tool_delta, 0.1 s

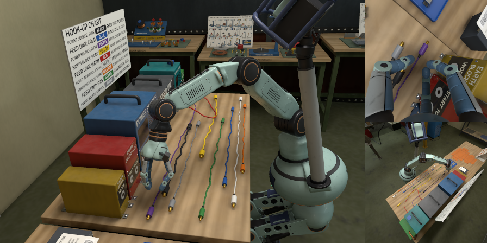R -136 631 781, -20 89 -42, -98 -16 13, 21, tips 0 -36 146, 8 5 147, -8 5 146. Base. Camera 719, -2 46 89, 100 5 0

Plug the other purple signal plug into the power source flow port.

R519499529497504506501t500499500i500500500m499500500 B500500500
